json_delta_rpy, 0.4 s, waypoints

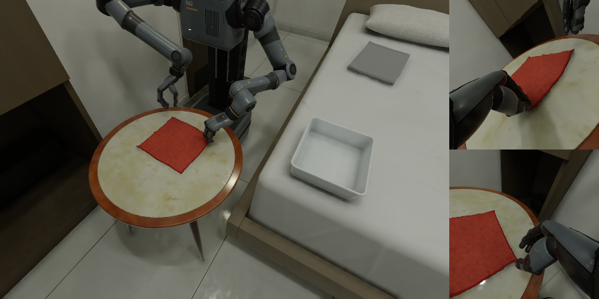R 431 3 623, 21 33 -92, 62 -77 -13, 23, tips 17 27 124, 25 66 125, 6 67 125, -14 67 121. L 468 242 577, 12 -19 -97, -81 54 -21, 0, tips 15 -42 124, 24 -49 124, 6 -51 125, -13 -48 121. Camera 1031 609 1285, -57 -29 -77, -49 87 3

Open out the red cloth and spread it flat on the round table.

{"right": {"position": {"x": 5.0, "y": -2.0, "z": 34.4}, "rotation": {"roll": -5.2, "pitch": 1.0, "yaw": 6.0}, "grip": 0.54, "thumb": {"thumb_x": 0.0, "thumb_y": -15.0, "thumb_z": 0.0}, "index": {"index_x": 1.0, "index_y": 15.0, "index_z": 0.0}, "middle": {"middle_x": 0.0, "middle_y": 14.0, "middle_z": 0.0}, "ring": {"ring_x": -1.3, "ring_y": 14.8, "ring_z": 0.0}}, "left": {"position": {"x": -3.5, "y": 3.4, "z": -1.2}, "grip": 0.51, "thumb": {"thumb_x": 1.7, "thumb_y": 29.5, "thumb_z": -0.7}, "index": {"index_x": 3.0, "index_y": -30.2, "index_z": 1.0}, "middle": {"middle_x": 0.0, "middle_y": -27.0, "middle_z": -0.9}, "ring": {"ring_x": -3.3, "ring_y": -33.2, "ring_z": 0.8}}}
